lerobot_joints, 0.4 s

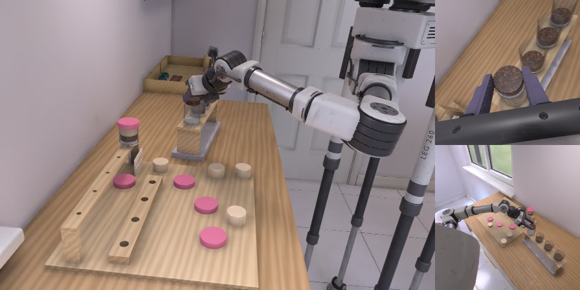R joints -44 85 83 122 75 46 19, 633 -297 192, -1 -81 -59, -100 2 0, 42. Torso joints 677. Base. Camera 1143 601 515, -51 -75 -42, -84 53 7
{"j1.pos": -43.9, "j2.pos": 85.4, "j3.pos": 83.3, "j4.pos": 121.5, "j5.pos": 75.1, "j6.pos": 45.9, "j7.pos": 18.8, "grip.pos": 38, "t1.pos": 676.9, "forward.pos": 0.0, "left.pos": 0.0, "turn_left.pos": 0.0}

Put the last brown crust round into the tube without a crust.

{"j1.pos": -44.0, "j2.pos": 84.7, "j3.pos": 84.5, "j4.pos": 121.7, "j5.pos": 76.1, "j6.pos": 45.2, "j7.pos": 19.2, "grip.pos": 33, "t1.pos": 677.0, "forward.pos": 0.0, "left.pos": 0.0, "turn_left.pos": 0.0}
